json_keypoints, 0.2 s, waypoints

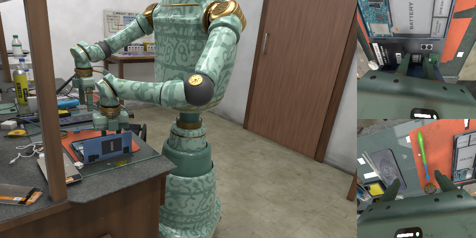R 451 -124 106, 0 1 -100, -2 100 1, 90. L 446 140 31, 0 0 -100, -98 19 0, 34. Base. Camera 737 920 450, -55 -76 -35, -82 57 6
{"right": {"points": [450.5, -125.5, 225.8, 452.0, -179.1, 105.3, 450.0, -69.5, 106.4]}, "left": {"points": [446.0, 139.6, 151.5, 419.2, 144.9, 31.6, 472.1, 134.4, 31.4]}, "base": [0.0, 0.0, 0.000]}

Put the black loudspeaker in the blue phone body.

{"right": {"points": [450.6, -125.3, 225.8, 452.0, -179.0, 105.3, 450.0, -69.4, 106.3]}, "left": {"points": [445.8, 139.4, 151.2, 423.4, 143.7, 31.2, 467.4, 135.0, 31.1]}, "base": [-0.5, -0.4, 0.000]}
